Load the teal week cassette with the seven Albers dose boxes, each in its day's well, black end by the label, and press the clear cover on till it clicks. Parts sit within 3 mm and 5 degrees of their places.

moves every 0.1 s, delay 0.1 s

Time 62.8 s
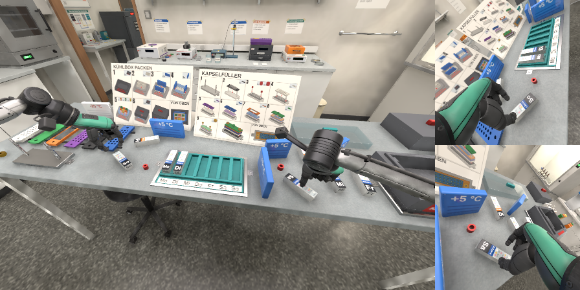C541 R565603329500600500579500562019t515523624i515570625m507544574r490540566l479539559e615560263 L401595360500600499420500440017t515476624i515431625m507457574r490460566l478461559e377543266 E503536

R494508503500499500500
R497510502
R499511500
R500510500500500500500
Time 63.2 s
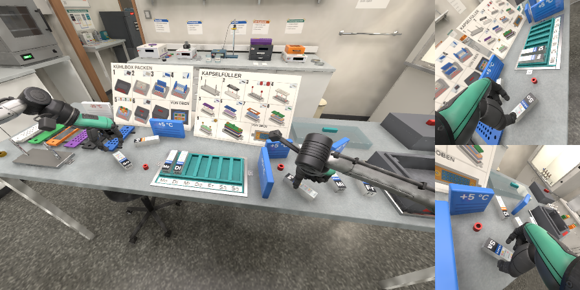C541 R562606331500600500578500563026t515518624i515575625m507544574r490540566l479539559e613562264 L401595360500600499420500440017t515476624i515431625m507457574r490460566l478461559e377543265 E503536

R500509500
hold
hold
R500500500
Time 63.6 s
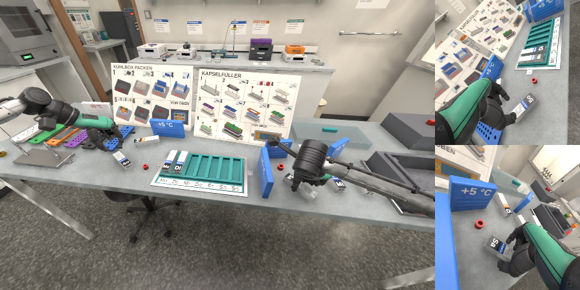C541 R562610331500600500578500563026t515518624i515575625m507544574r490540566l479539559e613563264 L401595360500600499420500440017t515476624i515431625m507457574r490460566l478461559e377543266 E503536

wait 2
Rt500507500i500495500
Rt500513500i500489500
Ri500488500
Rt500504499i500496499
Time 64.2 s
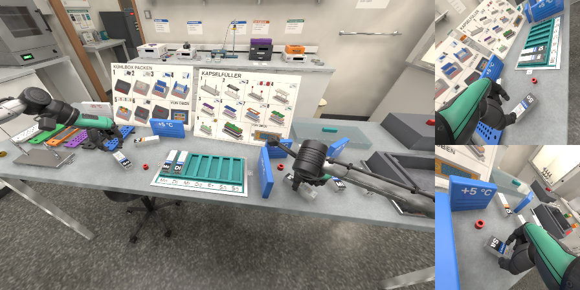C541 R562610331500600500578500563012t515528625i515567626m507544574r490540566l479539559e613563264 L401595360500600499420500440017t515476624i515431625m507457574r490460566l478461559e377543266 E503536

Rt500508498i501493498m500500498r500500498l500501498
Rt501514496i502488496m500500497r500500497l501500497
R500495500i502488497m500500497l501501497
R500487500t501513496i502487496m500500497r500500497l501501498
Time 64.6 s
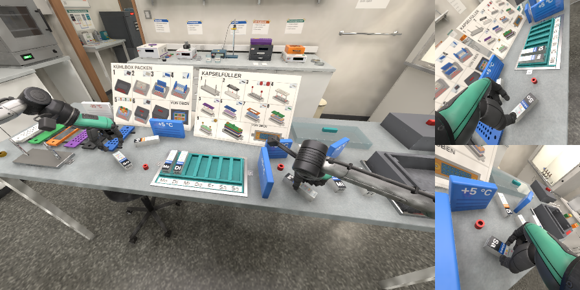C541 R562609331500600500578500563010t515530624i515566625m507544571r490540563l479539557e613563264 L401595360500600499420500440017t515476624i515430625m507457574r490460566l478461559e377543266 E503536

R500476500m500500497r500500497l501500498e502490504
R499468499m500500497l500500498
R499461500500499500500i502487497m500500497r500500497l500500498
R498456500499498500500
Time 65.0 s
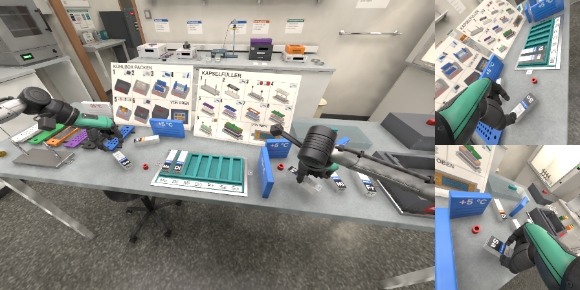C541 R562597331500600500578500563010t515530624i515566625m507544567r490540560l479540554e613558266 L401595360500600499420500440017t515476624i515431625m507457574r490460566l478461559e377543265 E503536

R494452502499494500500m500500497r500501497l500501498e500478510
R487451504500487500500e502469510
R482457506500480501500t502513497m500500497l500501498e501471508
R477470507499475501500m500501498r499501498e501483505
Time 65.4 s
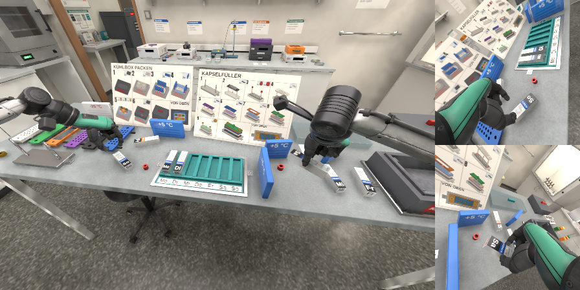C541 R558578332500600500566500576010t515530624i515566625m507544564r490541557l479541552e613548270 L401595360500600499420500440017t515476624i515431625m507457574r490460566l478461559e377543266 E503536

R475481508500472501500
R475490508500472500500
R475495508500472500500r500502499
R475498508500471501500
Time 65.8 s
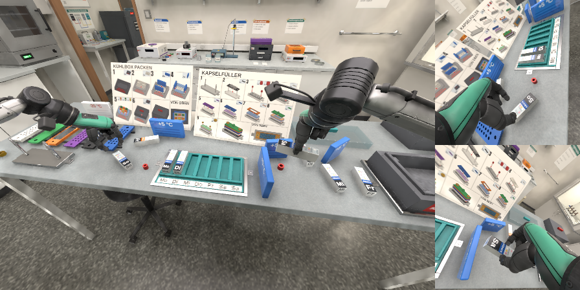C541 R547572335501600499530500595011t516530624i515566625m507545563r490542556l478541551e612546272 L401595360500600499420500440017t515476624i515431625m507457574r490460566l478461559e377543265 E503536

R475500509501471501500
R475501508501472501500
R475501508500472501500
R475500508500472501500
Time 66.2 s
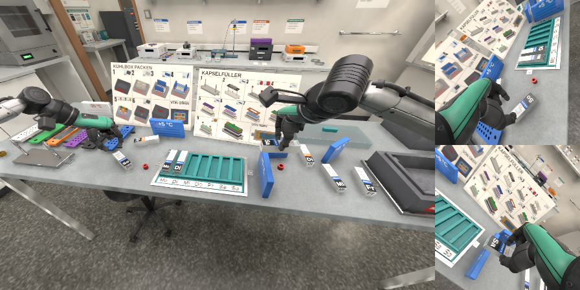C541 R538572338501600500495500600011t516530624i515566625m507545563r490543556l478541551e612547272 L401595360500600499420500440017t515476624i515431625m507457574r490460566l478461559e377543265 E503536

R475501508500472501500
R475501508500472501500
R475503509500472501500
R475506509500471501500
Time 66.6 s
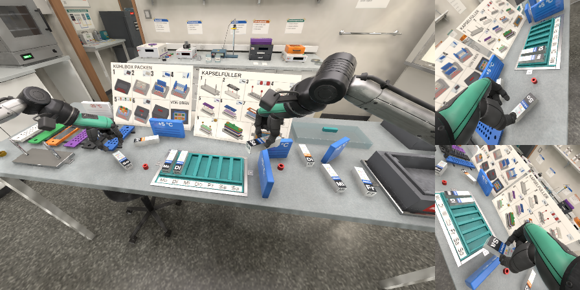C541 R526572342501600500451501587011t516530624i515566625m507545563r490543556l478541551e607549277 L401595360500600499420500440017t515476624i515431625m507457574r490460566l478461559e377543265 E503536

R475510508500471501500
R475514508500472501500
R476520508501472501500
R476526508501472501500
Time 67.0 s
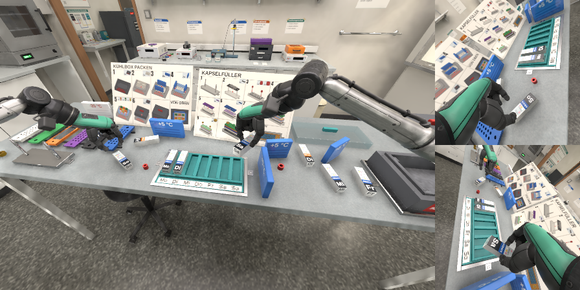C541 R515578345501600500419500559011t516530624i515566625m507545563r490543556l478541551e600553283 L401595360500600499420500440017t515476624i515431625m507457574r490460566l478461559e377543265 E503536

R477531507500474501500
R479534507500476500500
R482535506500479500500
R485533505501482500500e482510508
